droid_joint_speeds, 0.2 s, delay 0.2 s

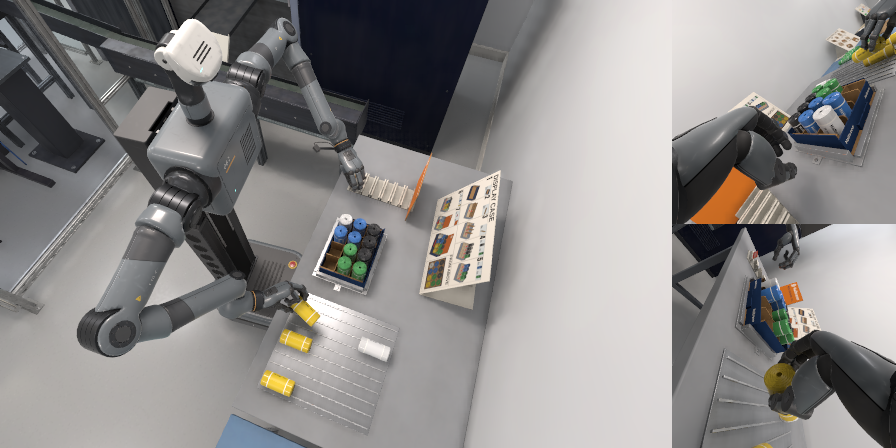R joints -13 92 -51 138 113 30 -96, 340 -252 100, 61 -6 -79, 47 83 29, 40, tips 16 19 123, 26 76 125, 6 76 124, -13 42 56. L joints -10 85 -33 129 111 1 -53, 414 228 129, 30 -30 -91, -65 63 -42, 20, tips 17 -29 123, 25 -65 124, 6 -65 124, -13 -40 66. Torso joints 805. Base. Camera 535 -560 1275, -11 47 -88, 97 26 2

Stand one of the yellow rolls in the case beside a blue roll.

[-0.09, -0.20, 0.05, 0.17, 0.12, 0.35, 0.28, 0.73, 0.000, 0.000, 0.000, 0.000, 0.000, 0.000, 0.000, 0.000, 0.000, 0.000, 0.000, 0.000, 0.00, 0.00, 0.00, 0.00, 0.00, 0.00, 0.00, 0.80, 0.000, 0.000, 0.000, 0.000, 0.000, 0.000, 0.000, 0.000, 0.000, 0.000, 0.000, 0.000, 0.000, 0.000, 0.000, 0.00]
